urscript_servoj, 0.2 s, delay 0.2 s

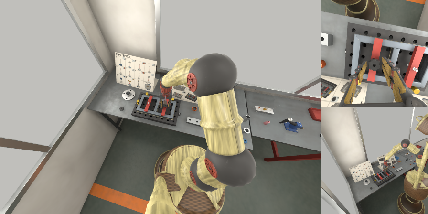R joints -22 10 36 98 0 37 20, 504 190 110, 0 0 -100, -3 100 0, 52. Torso joints 237. Base. Camera 43 199 891, 49 3 -87, 7 -100 0
servoj([-0.3808, 0.1683, 0.6258, 1.7048, -0.0029, 0.6444, 0.3493])
rq_move(154)
set_torso([0.237])
set_base([0.000, 0.000, 0.0000])

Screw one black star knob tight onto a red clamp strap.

servoj([-0.3825, 0.1672, 0.6252, 1.7058, -0.0063, 0.6433, -0.6471])
set_base([0.000, 0.000, 0.0001])
